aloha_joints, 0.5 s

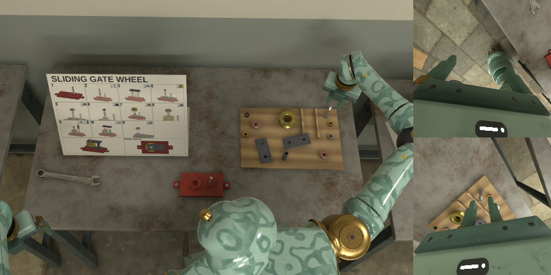R joints 117 65 -116 77 -110 97 -154, 523 -496 943, 1 0 -100, -73 -69 -1, 26. L joints 29 139 -22 110 164 -95 40, 319 485 1142, 0 0 -100, 23 -97 0, 110. Torso joints 277. Base. Camera -62 150 2222, 42 -14 -90, -33 -95 0
[0.510, 2.430, -0.383, 1.926, 2.860, -1.666, 0.699, 1.00, 2.043, 1.140, -2.024, 1.342, -1.920, 1.691, -2.682, 0.24, 0.277, 0.000, 0.000, 0.000]

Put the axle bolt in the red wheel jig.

[0.510, 2.430, -0.383, 1.926, 2.860, -1.667, 0.698, 1.00, 1.920, 1.119, -2.003, 1.322, -1.884, 1.565, -2.615, 0.24, 0.277, 0.000, 0.000, 0.000]
